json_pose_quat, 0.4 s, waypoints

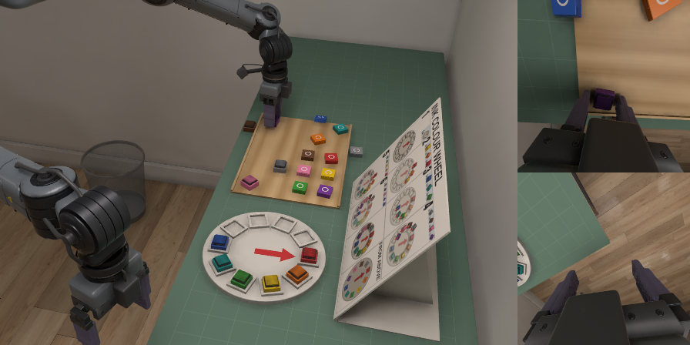R 349 -259 957, 0 0 -100, 0 -100 0, 94. L 138 550 826, 0 0 -100, 21 -98 0, 46. Base. Camera 790 -589 1641, -41 68 -61, 85 53 2
{"right": {"position": [0.349, -0.259, 0.957], "rotation": [0.000, 1.000, 0.000, 0.000], "gripper": 0.094}, "left": {"position": [0.138, 0.550, 0.826], "rotation": [0.001, -0.994, -0.108, 0.002], "gripper": 0.046}, "base": [0.000, 0.000, 0.000]}

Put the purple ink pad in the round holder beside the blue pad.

{"left": {"gripper": 0.020}}
